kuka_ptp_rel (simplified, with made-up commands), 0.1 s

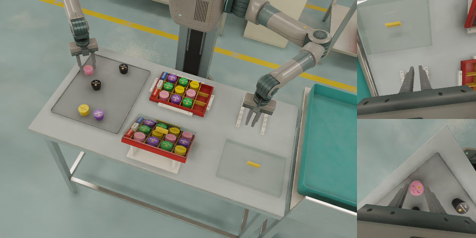R joints 106 66 -116 110 -88 77 0, 538 -419 42, 0 0 -100, -68 74 0, 56. L joints 107 62 -110 97 -83 84 34, 596 446 103, 0 0 -100, 2 -100 0, 17. Torso joints 637. Base. Camera 1521 318 1277, -57 -13 -81, -33 94 8

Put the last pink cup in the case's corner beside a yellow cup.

R: PTP_REL {A1 -0.01, A2 -0.05, A3 0.01, A4 -0.02, A5 0.03, A6 0.01, A7 0.02}
R: GRIP(53.0)
